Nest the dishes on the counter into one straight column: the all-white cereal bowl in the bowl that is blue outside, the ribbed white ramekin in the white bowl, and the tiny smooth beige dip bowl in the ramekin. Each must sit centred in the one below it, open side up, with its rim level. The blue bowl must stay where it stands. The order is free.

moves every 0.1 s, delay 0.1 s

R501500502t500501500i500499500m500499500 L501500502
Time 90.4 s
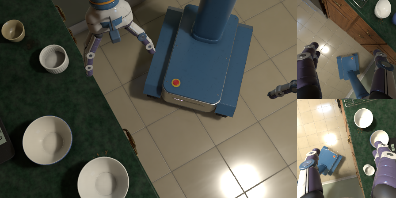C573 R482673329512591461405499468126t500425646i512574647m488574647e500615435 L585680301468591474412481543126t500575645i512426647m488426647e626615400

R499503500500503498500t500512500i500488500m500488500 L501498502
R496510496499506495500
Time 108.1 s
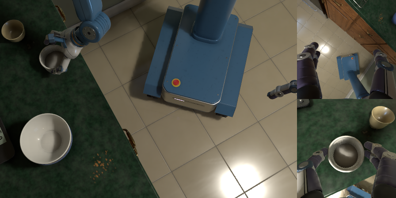C573 R419753366430571493481491598084t500448646i512548646m488549646e454646423 L585680301468591474412481543126t500575645i512426647m488426647e626615400

Rt500509501i500494500m500492500
Rt500515501i500490500m500488500
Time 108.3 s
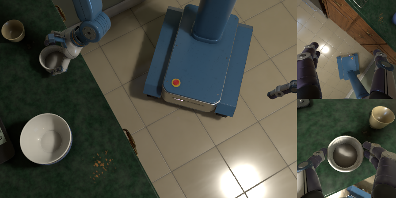C573 R419753366430571493481491598087t500444646i512547646m488548646e454646423 L585680301468591474412481543126t500575645i512426647m488426647e626615400

hold
Rt500518499i500487499m500480499
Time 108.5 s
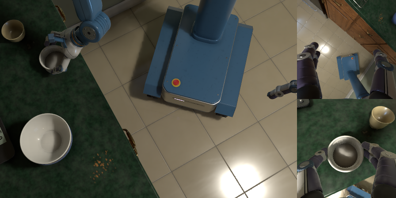C573 R419753366430571493481491598080t500448647i512541646m488548646e454646423 L585680301468591474412481543126t500575645i512426647m488426647e626615400

Rt500518498m500479498
Rt500518498i500491499m500477498
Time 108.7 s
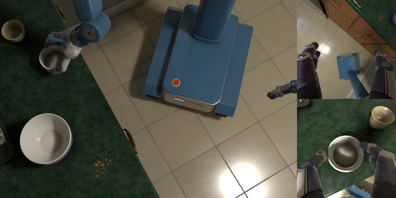C573 R419753366430571493481491598076t500449647i512536646m488548646e454646423 L585680301468591474412481543126t500575645i512426647m488426647e626615400

Rm500476498
hold
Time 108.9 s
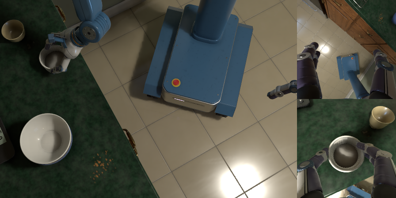C573 R419753366430571493481491598072t500450646i512529646m488549646e454646423 L585680301468591474412481543126t500575645i512426647m488426647e626615400

hold
R499491502
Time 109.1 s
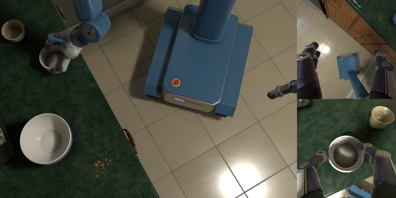C573 R419753366430571493481491598071t500450646i512528645m488549646e454646423 L585680301468591474412481543126t500575645i512426647m488426647e626615400

R499483499500499500500
R500476492500497500500
